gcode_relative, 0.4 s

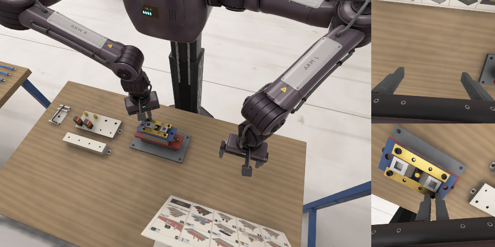R 353 -6 150, 0 0 -100, 56 -83 0, 8. L 423 361 172, 0 0 -100, 1 -100 0, 110. Base. Camera 709 287 857, -46 -18 -87, -31 95 -3

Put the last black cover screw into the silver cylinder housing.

T1 G91 G1 X-1.2 Y3.4 Z0.8 A-0.1 B0.0 C-35.0 S0.0
